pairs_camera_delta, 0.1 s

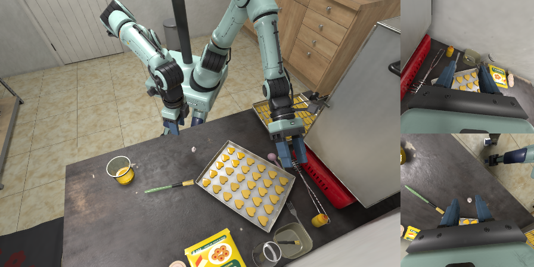R -82 -25 735, 2 61 79, 33 -75 57, 39. L 275 80 580, 20 97 -11, -88 13 -45, 54. Camera 693, -2 -62 -79

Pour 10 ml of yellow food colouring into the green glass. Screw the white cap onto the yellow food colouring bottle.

R: position x=+29 y=+23 z=+14 rotation rx=-0.6 ry=-2.1 rz=-2.8 | L: position x=+28 y=+42 z=+28 rotation rx=-2.7 ry=+9.6 rz=-6.2
